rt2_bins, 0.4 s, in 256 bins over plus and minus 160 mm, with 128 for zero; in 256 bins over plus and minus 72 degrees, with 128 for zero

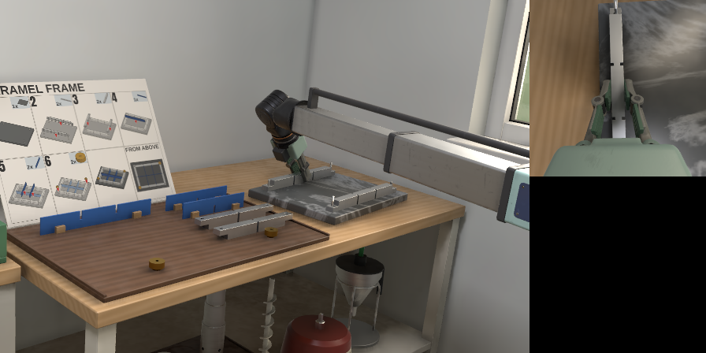R 1042 -252 47, 6 -61 -79, -99 -10 0, 20. Base. Camera -152 1133 521, 67 -70 -26, -70 -71 9

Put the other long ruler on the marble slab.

0 128 128 127 128 127 128 165 128 128 128
